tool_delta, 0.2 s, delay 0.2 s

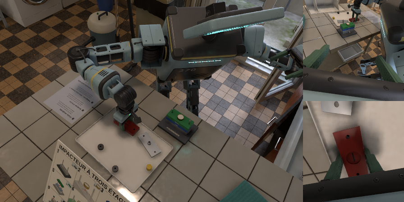R -58 930 593, 0 100 0, -60 0 -80, 50. L 608 664 744, -87 45 -19, -20 3 98, 110. Base. Camera 950, 5 78 62, 100 -6 0

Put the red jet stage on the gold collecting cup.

R501500480500500500488 B500500500
